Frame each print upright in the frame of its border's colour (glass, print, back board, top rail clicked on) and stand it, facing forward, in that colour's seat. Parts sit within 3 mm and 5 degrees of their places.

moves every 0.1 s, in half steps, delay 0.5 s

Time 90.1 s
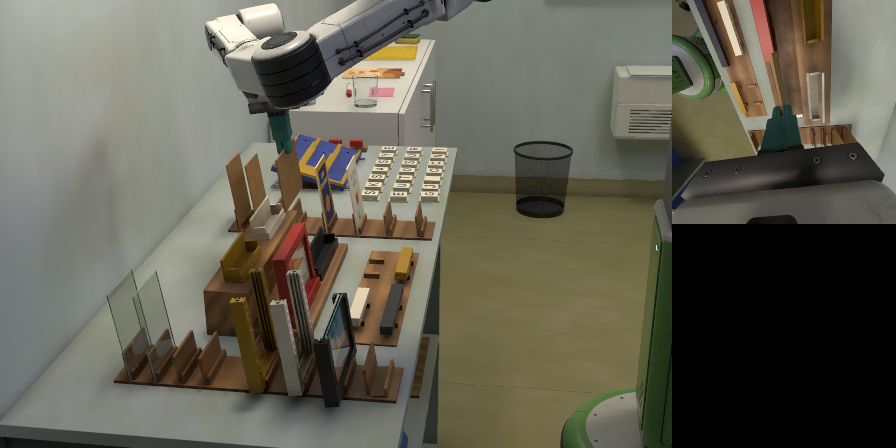C522 R474630667513599498403514518002e484574588

R514494385e598466443
R514494385e599466452
R514496385e600470460
R515500387e599472467
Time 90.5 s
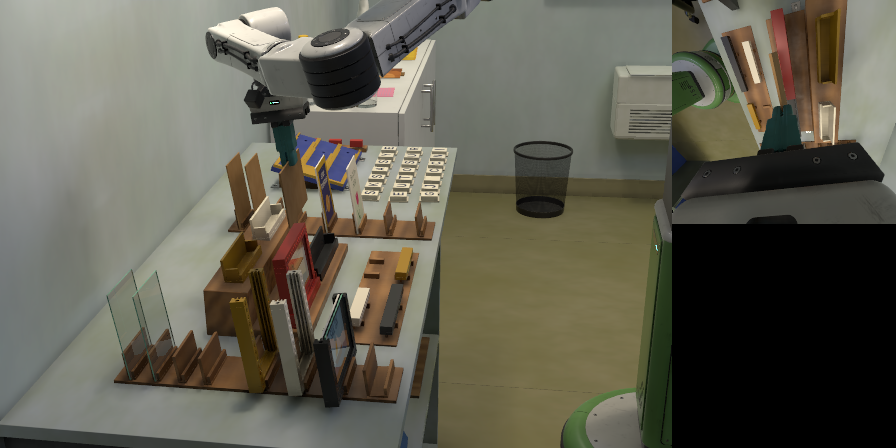C522 R478629643513599498403513518002e503570569

R515504387
R515508387
R517514387
R518524395
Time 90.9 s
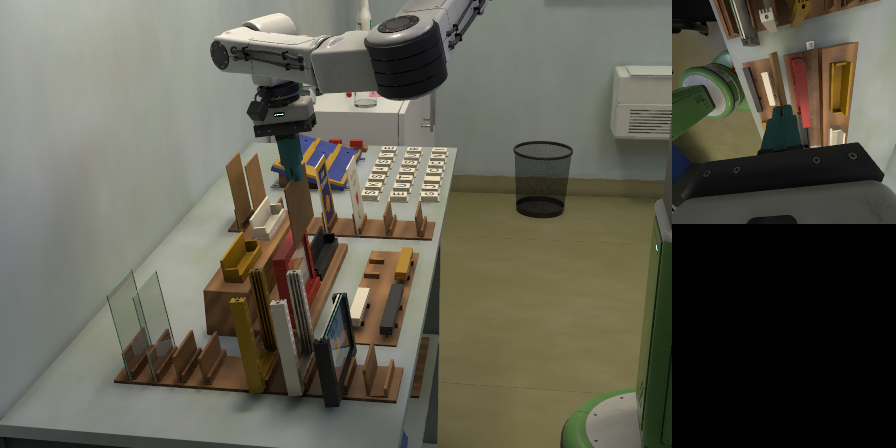C522 R481628619513599498403514518002e525564556

R516532408
R514542435
R510548460
R506540483
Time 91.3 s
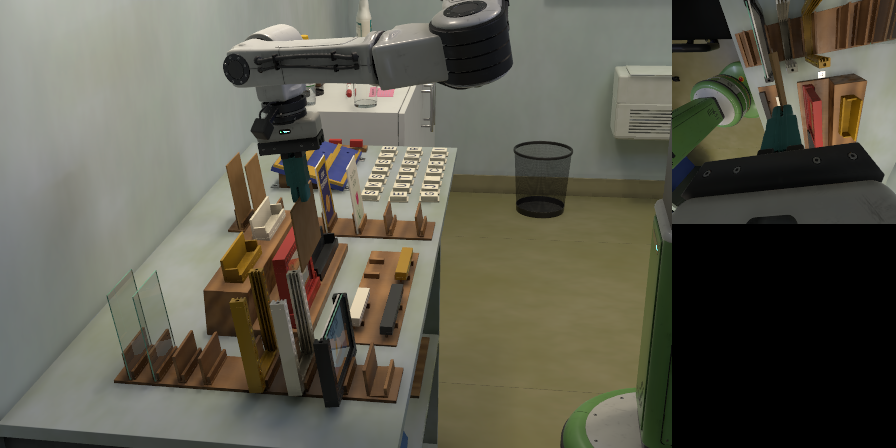C522 R484629595514599498403514518002e545559551

R504528494
R502514499
Re502496499
R501498502
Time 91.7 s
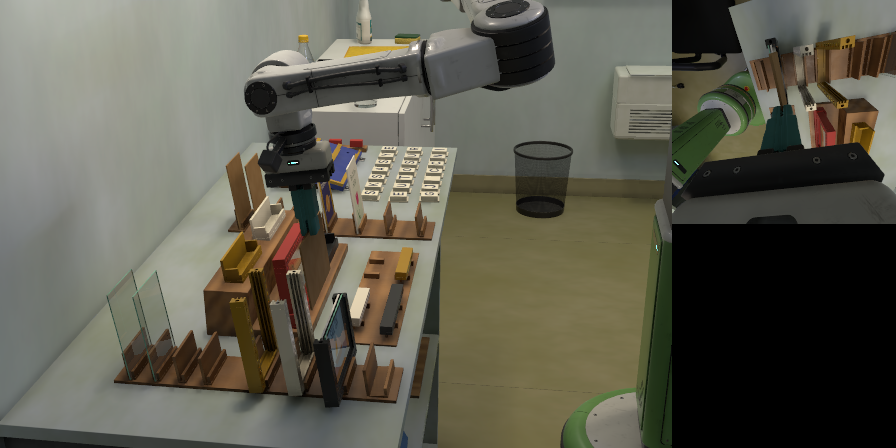C522 R488635575514599498403514518002e557560551

hold
hold
R502502499
R504504500
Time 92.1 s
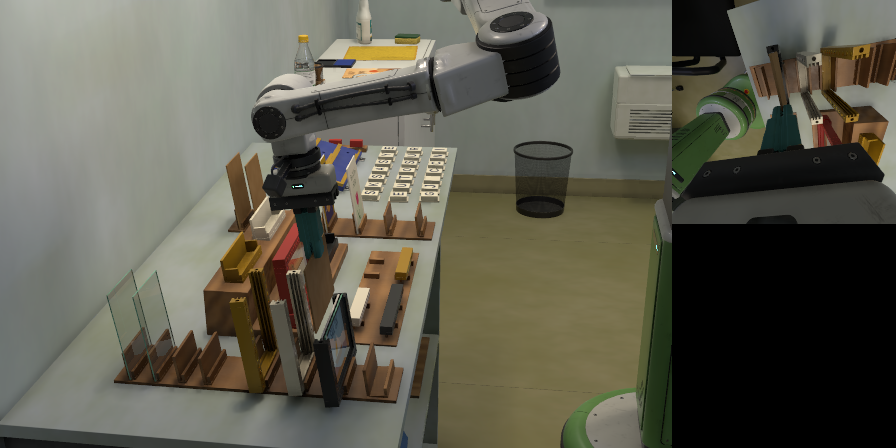C522 R489642573514599498403514518002e558564551

R504508500
R503508501
R502508499
R502508499
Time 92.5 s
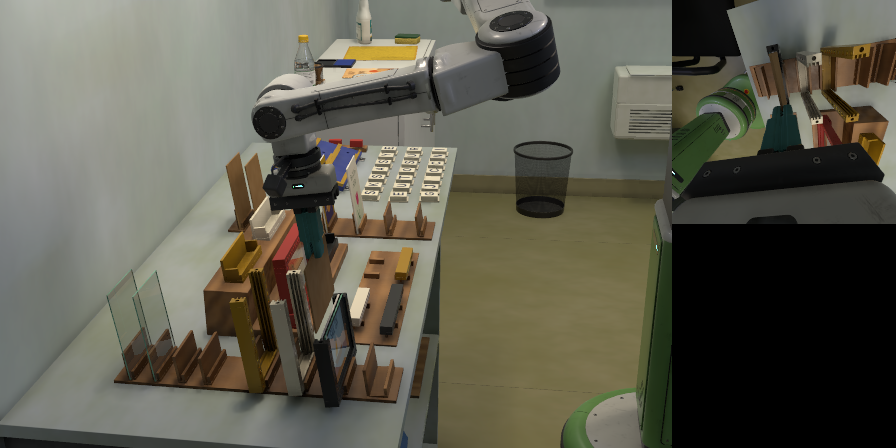C522 R489642573513599498403514518002e558563551

R500510500
R501508502
hold
hold
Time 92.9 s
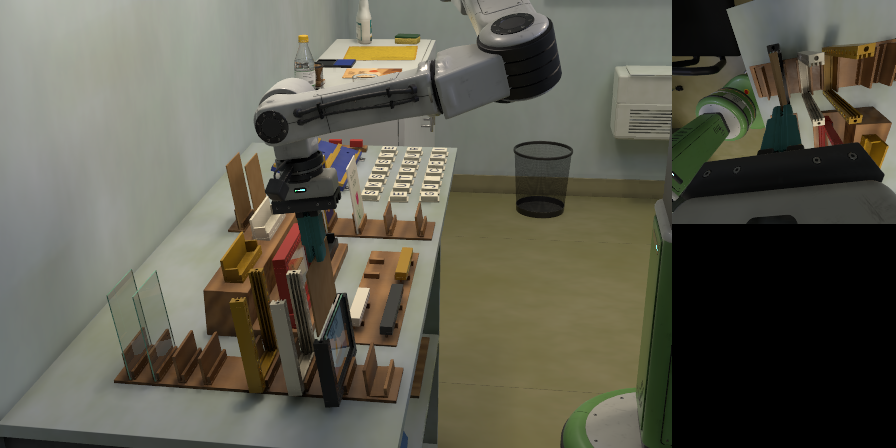C522 R490643573514599498403514518002e558564551

hold
R502514499
R504532499
R506546500
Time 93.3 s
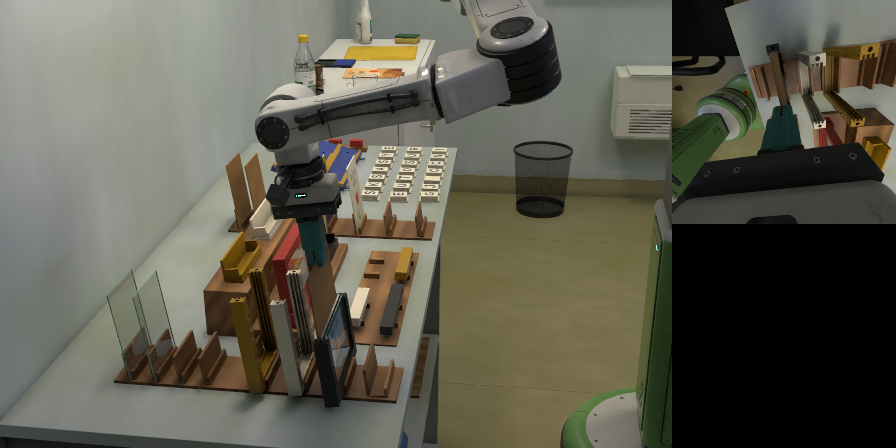C522 R490645573514599498403514518002e558565552

R508550499
R508554499e503524507
R508554499e498522507
R506546498
R504536499
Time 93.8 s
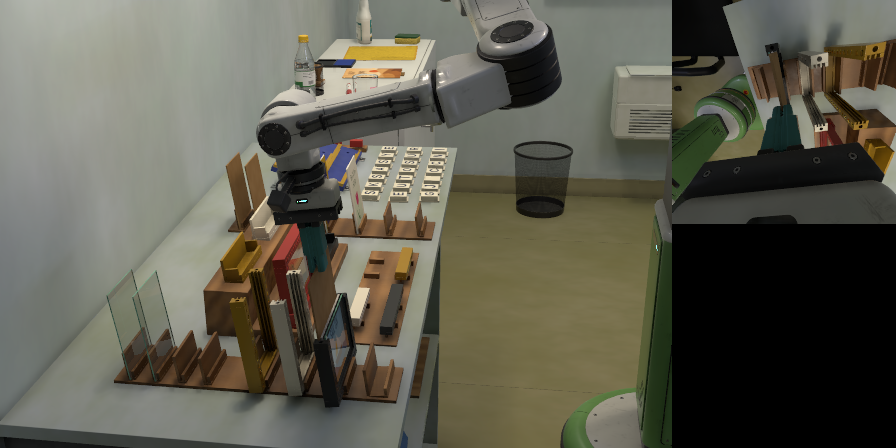C522 R490649573514599498403514518002e558567552

R504524499
R503512501
R502504499
hold
